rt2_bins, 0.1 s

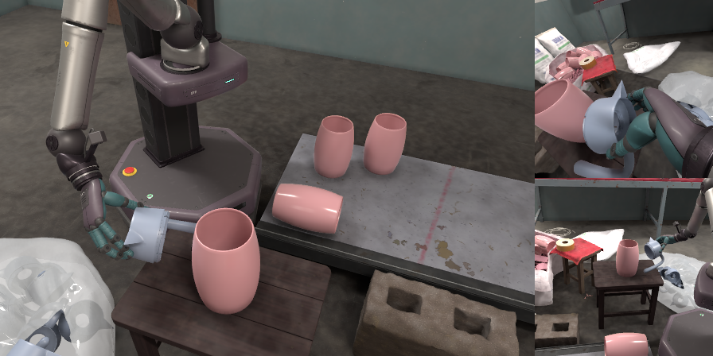R 451 -356 538, 50 57 -66, 69 -72 -10, 96, tips 14 -11 123, 22 104 125, 3 102 125, -12 96 121, -28 96 106. Camera 1065 -520 1199, -58 49 -66, 62 78 3

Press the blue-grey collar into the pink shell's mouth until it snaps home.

0 130 129 141 115 131 134 33 128 128 128 128 128 128 128 128 128 128 128 128 128 128 128
